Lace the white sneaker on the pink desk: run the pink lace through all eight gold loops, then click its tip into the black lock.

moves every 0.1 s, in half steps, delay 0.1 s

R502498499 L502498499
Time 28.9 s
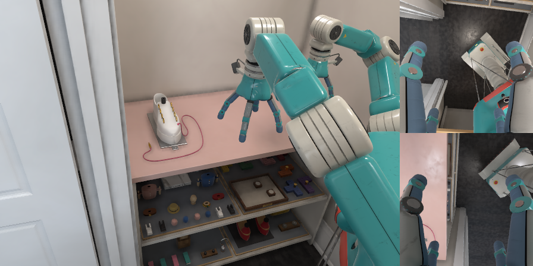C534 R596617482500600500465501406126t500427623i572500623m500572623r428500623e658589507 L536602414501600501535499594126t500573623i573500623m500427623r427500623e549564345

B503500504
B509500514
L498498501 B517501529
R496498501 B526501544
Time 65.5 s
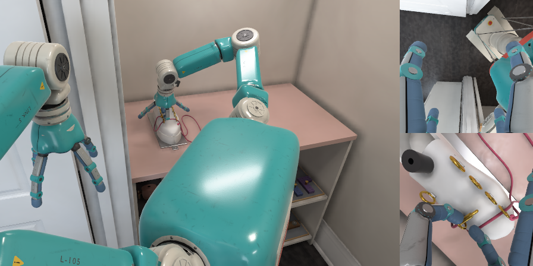C534 R474666522493596526530527409015t500486611i596500609m500514611r404500609e545591519 L444601361501600501540499592126t500573623i573500623m500427623r427500623e442561290

Rm500501501
R500498500500500500500
hold
Rt500502500m500498500
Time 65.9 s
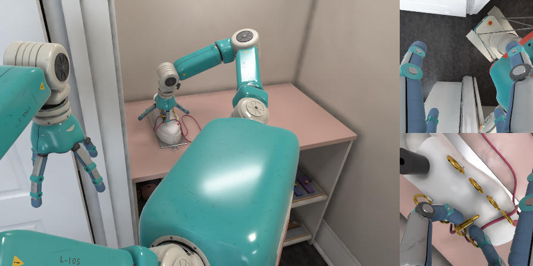C534 R474668522492596526531527409016t500486611i596500609m500514611r404500608e546592519 L444601361501600501540499592126t500573623i573500623m500427623r427500623e442561290

Rt500505500m500495500
hold
Rt500505500m500495500
Rt500505500m500494500
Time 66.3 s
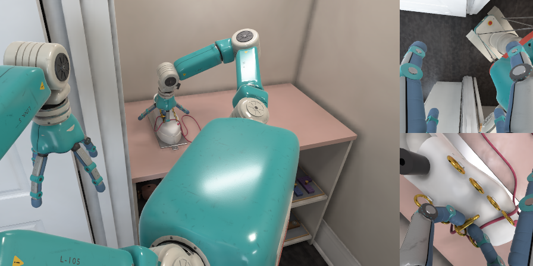C534 R474668522492596525530527409009t500489611i596500609m500511612r404500608e546592519 L444601361501600501540499592126t500573623i573500623m500427623r427500623e442561290

Rt500505500
Rt500501499m500498498
Rt500504497i499500501m500493495r503500502
Rt500505496i495500504m500492494r505500504
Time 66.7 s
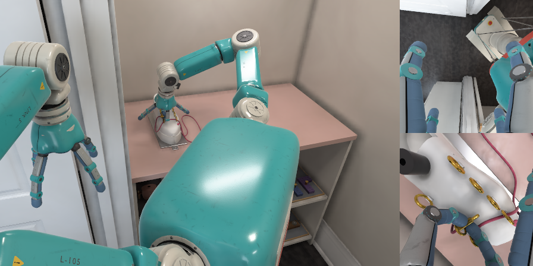C534 R474668522492596526530527409003t500492612i596500609m500509613r404500608e546592519 L444601361501600501540499592126t500573623i573500623m500427623r427500623e442561290

R506496501503502493500i494500505r505500504
R512492504506506481500i494500505r505500504
R518492505508506477500t500504498i495500504m500493496r505500504
R523494508507506478500t500503498i496500503m500495497r505500503
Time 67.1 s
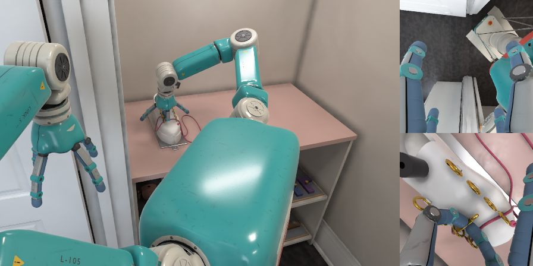C534 R476667523498596528530527409002t500493611i591500613m500508612r409500612e543591519 L444601361501600501540499592126t500573623i573500623m500427623r427500623e442561290

R524496510506506484500i499500500r504500503
R522498507503504491500r503500502
R519498506502500496500i500500499
R519498506i498500501
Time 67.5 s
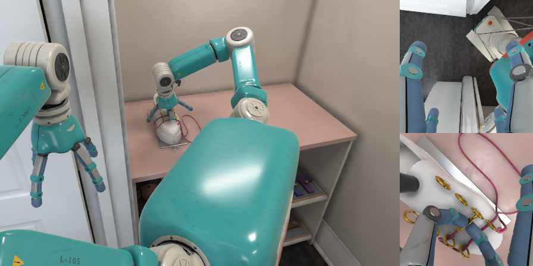C534 R480667525511594531530527408002t500493611i588500615m500508612r413500616e541590519 L444601361501600501540499592126t500573623i573500623m500427623r427500623e442561290

R514500502
R506502501
R501502502
hold
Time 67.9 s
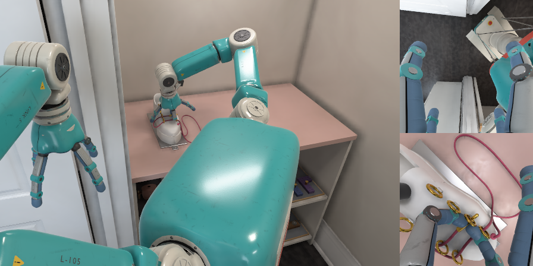C534 R483667525511594532531527409002t500493611i586500616m500508612r414500616e544591519 L444601361501600501540499592126t500573623i573500623m500427623r427500623e442561290

hold
Rr499500500
Rt500501499i503500498m500497498r497500498
Rt500497500i506500496m500501499r493500495
Rt500494500i508500494m500504499r491500493
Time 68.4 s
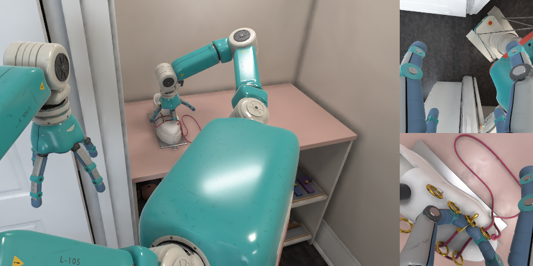C534 R483667526511594532531527409002t500493611i586500616m500508612r413500616e543591519 L444601361501600501540499592126t500573623i573500623m500427623r427500623e442561290

Rt500494500i507500495m500505500
Rt500495500i506500496m500505500
Rt500498500
Rm500501500
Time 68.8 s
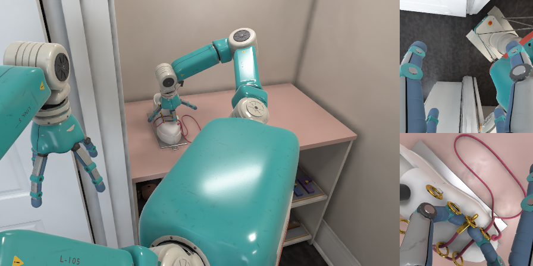C534 R483668526511594532531527409012t500487611i595500609m500512611r405500609e543591519 L444601361501600501540499592126t500573623i573500623m500427623r427500623e442561290

R502496499
R502484496498500504500
R505472494496498512500i502500498
R510470493493492525500
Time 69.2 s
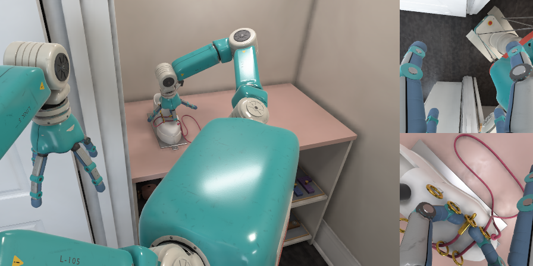C534 R483667525510595531530527409014t500486611i595500610m500513611r404500609e544591519 L444601361501600501540499592126t500573623i573500623m500427623r427500623e442561290

R514476495486488536500t500501500
R516486501483486549500
R518494505482484554500
R516506506484486547500e604556471
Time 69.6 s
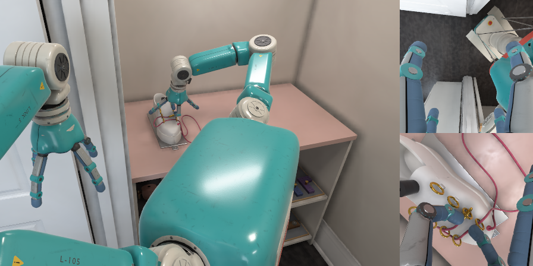C534 R485662525484596522531526409013t500487611i595500610m500513611r404500609e564597517 L444601361501600501540499592126t500573623i573500623m500427623r427500623e442561290

R510516508489490537500
R501522509493494525500
R500524507495496513500
R501514504
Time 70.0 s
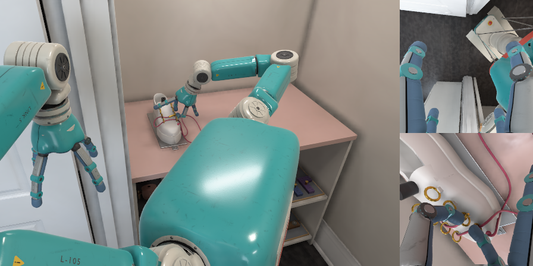C534 R486666526456589512531527409013t500487611i595500610m500513611r404500609e580606512 L444601361501600501540499592126t500573623i573500623m500427623r427500623e442561290

hold
hold
hold
R499498498t500505500i501500499m500495500
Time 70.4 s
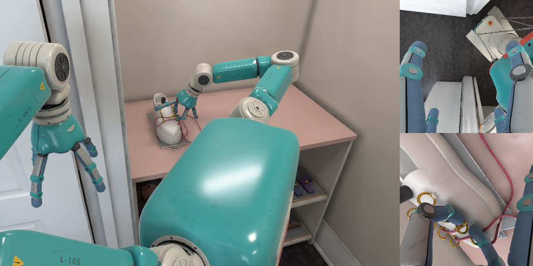C534 R486668526454588510531527409013t500487611i595500610m500513611r404500609e581606512 L444601361501600501540499592126t500573623i573500623m500427623r427500623e442561290

R497496500
Rt500505500m500495500e496490501
Rt500505500i502500498m500495500
Rt500505500m500495500
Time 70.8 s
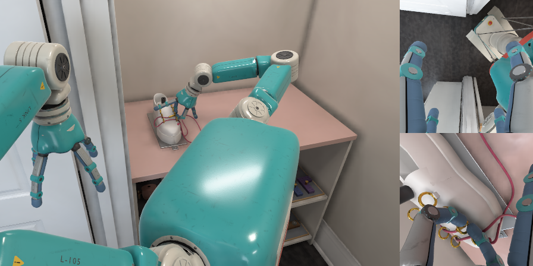C534 R486668527454588510531527409004t500492611i594500610m500510611r404500609e580605512 L444601361501600501540499592126t500573623i573500623m500427623r427500623e442561290

Rt500504500m500495500
Rt500501499m500498498
R502498499t500503496i501500499m500495495r502500502
R510496500t500504495i497500502m500492493r505500504
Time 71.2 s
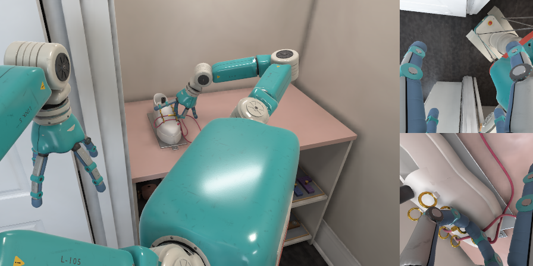C534 R486667526454588510531527409000t500495612i594500611m500507612r404500609e580605512 L444601361501600501540499592126t500573623i573500623m500427623r427500623e442561290

R524494503t500503497i495500504m500495496
R541492510501498494500t500502498m500497497r505500504
R553490519501492487500r505500504
R563492534498474477500i502500498m500497498r505500504
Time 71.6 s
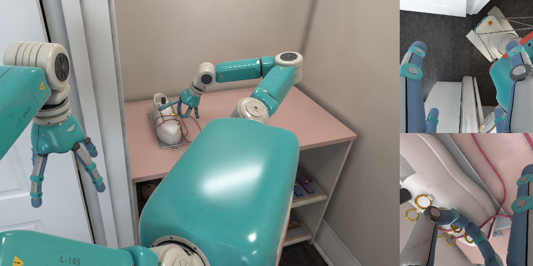C534 R490667527455589510532526409000t500494611i588500615m500507611r409500613e584607510 L444601361501600501540499592126t500573623i573500623m500427623r427500623e442561291

R571496546495454469500t500502499r503500502
R572506555496446466500m500496498r500500499
R568516562500446468500t500502498i503500498m500495497r499500499
R561528570504450471500t500503497i502500498m500495496r503500502
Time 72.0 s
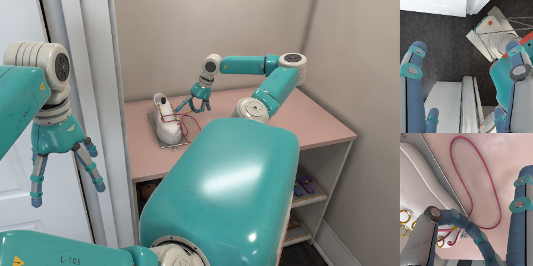C534 R505667536473596497560515421000t500494611i586500616m500507611r413500616e585606509 L444601361501600501540499592126t500573623i573500623m500427623r427500623e442561291

R556536573506454474500t500504497i501500499m500494496r506500503
R549546571508458477500i499500501m500493495
R541552559510464483500t500505497i495500503r506500503
R525560539511474488500t500503498m500495497r504500502
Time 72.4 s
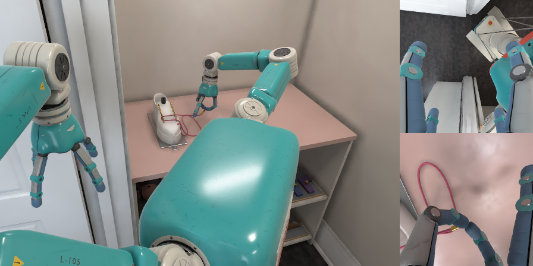C534 R518675551494600494585502447000t500494611i588500616m500507611r418500618e578603513 L444601361501600501540499592126t500573623i573500623m500427623r427500623e442561290

R508562519510484493500t500502499i498500501m500497498r501500501
R492550499i499500500r498500499
R484530487i501500499r496500498
R486512488i501500499m500496497r496500498
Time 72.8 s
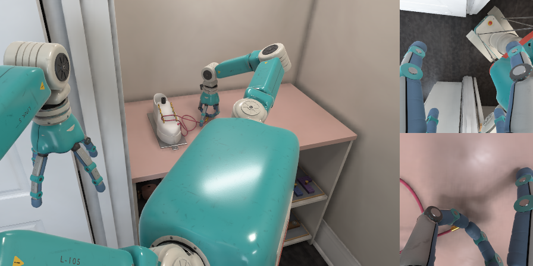C534 R520687556500600499591499459000t500494611i583500618m500507611r420500619e571602516 L444601361501600501540499592126t500573623i573500623m500427623r427500623e442561290

Rt500503498
R499502498m500495497
Rt500504497i496500502m500494496r502500501
Ri497500502r503500502
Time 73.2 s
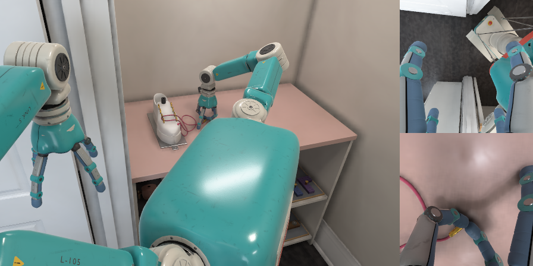C534 R519689554500600500591500458000t500494611i586500616m500507611r415500617e570602517 L444601361501600501540499592126t500573623i573500623m500427623r427500623e442561290

Rt500502499i499500501m500498499r501500501
Rt500499500i501500500m500501500r499500500
Rt500498500m500502500r501500500
Rt500496500m500504500r500500499
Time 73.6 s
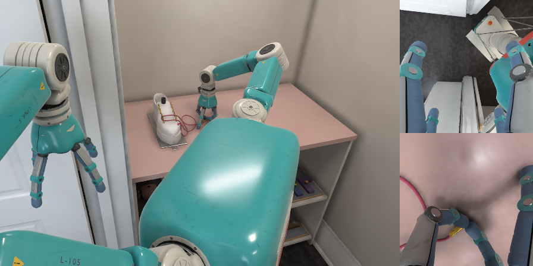C534 R519689554500600500591500458000t500494611i587500616m500507611r414500617e570602517 L444601361501600501540499592126t500573623i573500623m500427623r427500623e442561291

Rt500495500i500500499m500505500
Rt500490500i501500499m500509500r497500498
Rt500492500i504500497m500507500r496500497
Ri505500496r491500494
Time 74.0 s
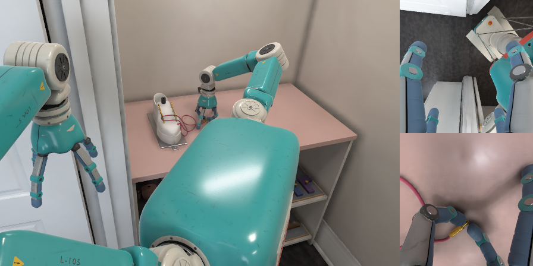C534 R519689554500600500591500458010t500488611i588500614m500512611r413500615e570602517 L444601361501600501540499592126t500573623i573500623m500427623r427500623e442561291

Ri506500495m500502500r491500494
Ri506500495r495500496
R499498491i504500497r499500499
R494498480r499500499
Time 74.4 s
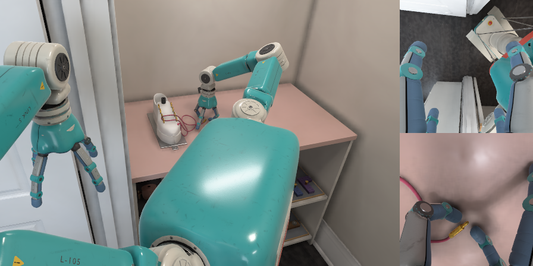C534 R519689554500600500591500458020t500483611i594500610m500517611r404500609e570602517 L444601361501600501540499592126t500573623i573500623m500427623r427500623e442561291

R490498475r497500497
R492498474
R491500477
R493502483r497500497
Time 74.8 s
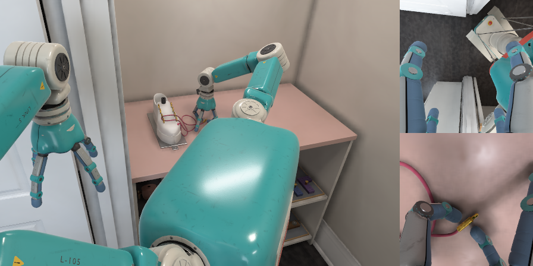C534 R517690550500600500591500458021t500483611i597500608m500517611r406500610e571602516 L444601361501600501540499592126t500573623i573500623m500427623r427500623e442561291

R495502489
hold
hold
R502498499t500502500m500498500r498500498
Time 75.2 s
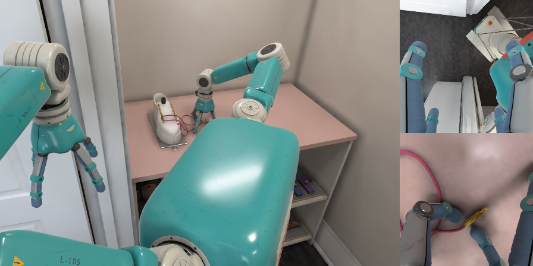C534 R515690547500600500591500458020t500483611i597500608m500517611r406500610e570602516 L444601361501600501540499592126t500573623i573500623m500427623r427500623e442561291

R502498496t500505500m500496500
hold
Rt500504500m500496500
Rt500504500m500496500
Rt500504500m500496500
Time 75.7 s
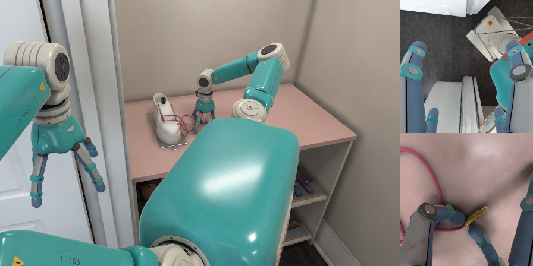C534 R516690547500600500591500458011t500488611i597500608m500513611r406500611e571602516 L444601361501600501540499592126t500573623i573500623m500427623r427500623e442561291

Rt500504500m500496500
Rt500504500m500496500
Rt500500499m500499500
R500496500500498500500t500503498i498500501m500496497r499500499
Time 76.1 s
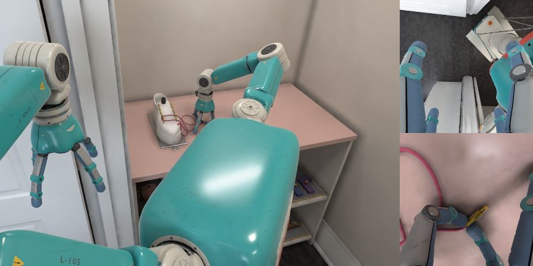C534 R516690547500600500591500458004t500492611i597500608m500509611r406500611e571602516 L444601361501600501540499592126t500573623i573500623m500427623r427500623e442561290

R499480498500492500500t500504497i495500504m500494496r502500501
R494460499501484502500i495500504r504500503
R488438494503466500500t500503499i495500504m500495498r503500503
R483426490504446499500t500502499i495500504m500497498
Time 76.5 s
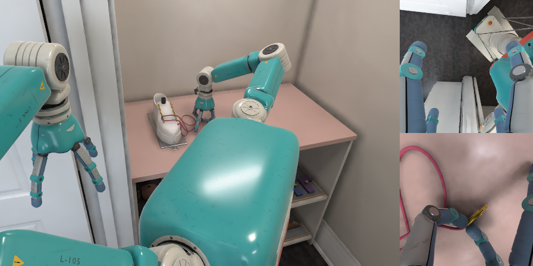C534 R515686547500600500593500464002t500493610i593500611m500509610r410500614e572602516 L444601361501600501540499592126t500573623i573500623m500427623r427500623e442561291

R478430486507430500500i495500504m500497498r498500498
R477440484510422500500i495500503
R477446484513420501500i497500502r500500499
R477450484513420501500r503500502
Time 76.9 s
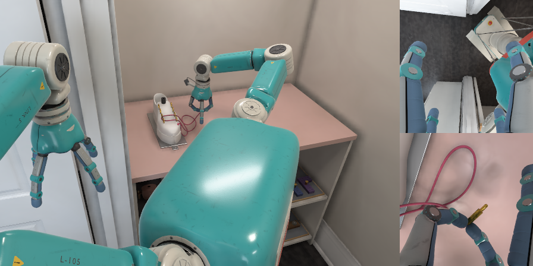C534 R511672544499600505599501511002t500493611i587500615m500509611r411500614e575601514 L444601361501600501540499592126t500573623i573500623m500427623r427500623e442561291

R477452484510420500500m500496498
R476454483511418502500t500503498i499500501m500495497r503500502
R476460483513418505500i497500502r504500502
R476470483516418506500i496500502m500494496r504500503
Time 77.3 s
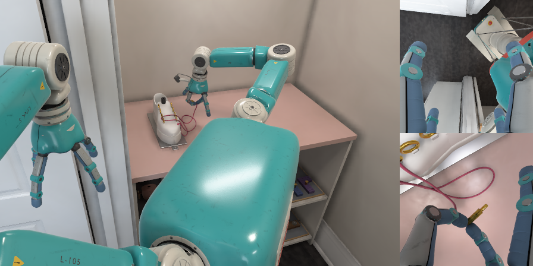C534 R505662541493599511576498565002t500493611i586500616m500508611r414500616e577601513 L444601361501600501540499592126t500573623i573500623m500427623r427500623e442561291

R476484483518420509500r504500503
R475496481521422512500i497500502r504500502e519512492
R475506481520422515500i497500501r502500501e525516490
R474516484521422517500
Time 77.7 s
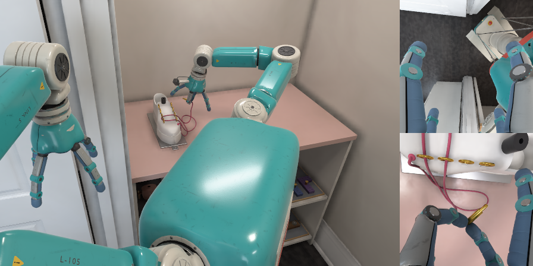C534 R499659538479596516527490596002t500493611i582500619m500508611r418500619e580602511 L444601361501600501540499592126t500573623i573500623m500427623r427500623e442561291

R475526488520428518500i498500501r501500501
R475534493515436519500
R483536500509458516500m500495497
R491532504505478514500t500502499i502500499m500497498r499500499
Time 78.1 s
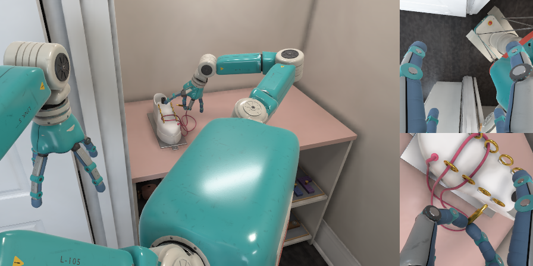C534 R493664535459590512477477595002t500493611i580500620m500508611r420500620e583604510 L444601361501600501540499592126t500573623i573500623m500427623r427500623e442561291

R497518502i504500498r496500498
R501504502i505500497r495500497
Rr496500497
Ri503500498r496500497
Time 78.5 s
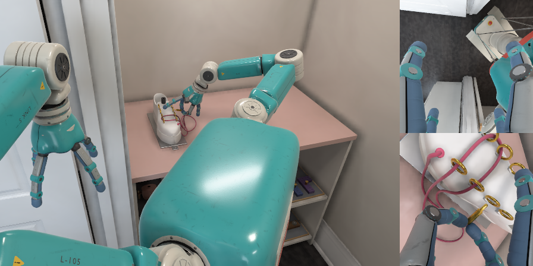C534 R492669536453588510469473591002t500493611i583500618m500508611r417500618e583604510 L444601361501600501540499592126t500573623i573500623m500427623r427500623e442561290

R500498500r498500498
R493496500
R486496498
R481492494
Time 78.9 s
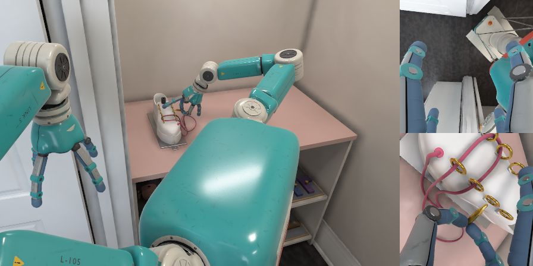C534 R491669536453588510469474591002t500493611i585500617m500508611r414500616e583604510 L444601361501600501540499592126t500573623i573500623m500427623r427500623e442561290

R482490491
R482488488
R482488488
R482490488
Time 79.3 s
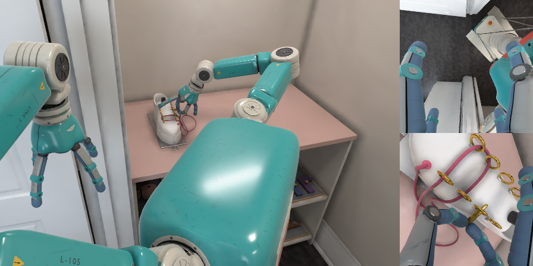C534 R487667534453588510469473591002t500493611i585500617m500508611r414500616e580603512 L444601361501600501540499592126t500573623i573500623m500427623r427500623e442561290

R483490490
R490492492
hold
hold
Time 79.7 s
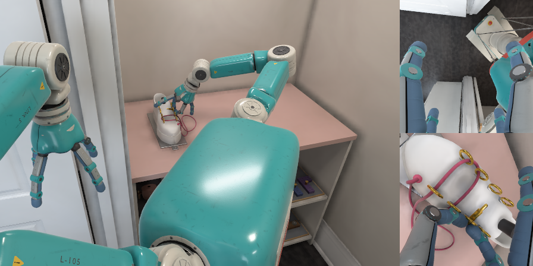C534 R484666532453588510470473591002t500493611i585500617m500508611r414500616e577602513 L444601361501600501540499592126t500573623i573500623m500427623r427500623e442561291

Rt500501499i502500499m500497498r499500499
Rt500498499i506500496m500501499r495500497
Rt500494500i508500494m500505500r491500494
Rt500493500i509500493m500506500r491500494
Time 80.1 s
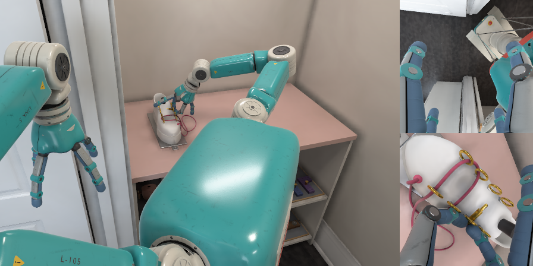C534 R484666532453588510470473591003t500492610i588500615m500509611r411500614e577602513 L444601361501600501540499592126t500573623i573500623m500427623r427500623e442561291

Rt500493501m500506501r494500495
Rt500494501m500505501
Rm500504501
Rt500497501m500504501r498500498
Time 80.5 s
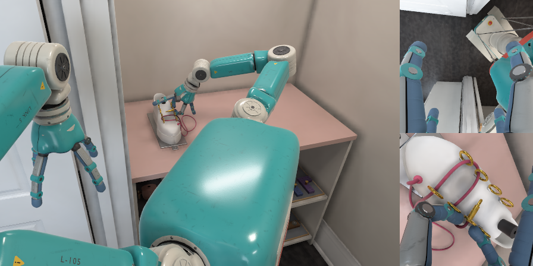C534 R484666532453588510470473591015t500485610i596500609m500514610r405500610e577602513 L444601361501600501540499592126t500573623i573500623m500427623r427500623e442561291

R499492498
R499482496502500496500t500499501m500501500r498500498
R497474492504504488500t500503499i498500502m500496498r500500499
R492474489508506477500t500504498i495500504m500493497r503500502
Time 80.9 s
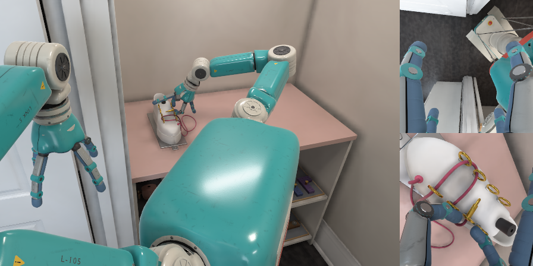C534 R484664532455589511469473591020t500484611i596500609m500517611r406500610e577602513 L444601361501600501540499592126t500573623i573500623m500427623r427500623e442561291

R489484491512510465500m500494497r504500503
R484494494515514455500t500502499i495500504r504500503
R483504497513512459500t500498501i504500496m500503502r492500493
R488514501509508474500t500498502i505500496m500504503
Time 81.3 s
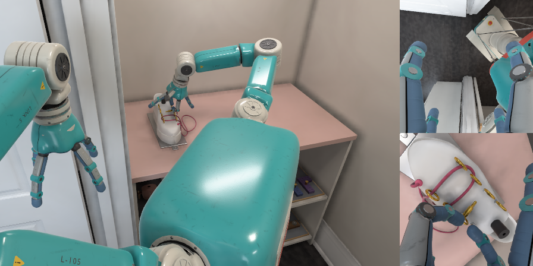C534 R481661530481596522469473591010t500487609i591500613m500511608r413500616e565598517 L444601361501600501540499592126t500573623i573500623m500427623r427500623e442561291

R496522505505504487500
R500522507503502493500
R500516503502500496500r497500497
hold
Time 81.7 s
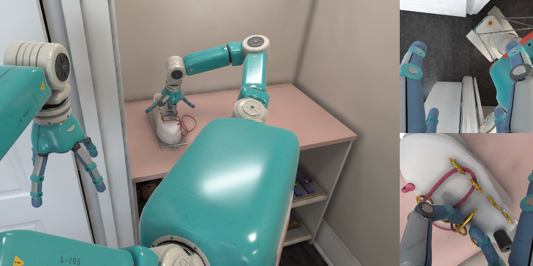C534 R480666532491596525470473591016t500485611i596500608m500514611r405500610e555597520 L444601361501600501540499592126t500573623i573500623m500427623r427500623e442561290

hold
R503498500r498500498
hold
Rr498500498
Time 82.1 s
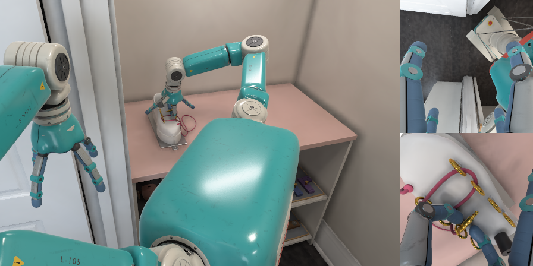C534 R480666532492596526469473591016t500485611i596500609m500514611r406500611e554597520 L444601361501600501540499592126t500573623i573500623m500427623r427500623e442561290

Rt500503500m500497500
R500498500t500505500m500495500
Rt500505500
Rt500505500m500495500r497500497
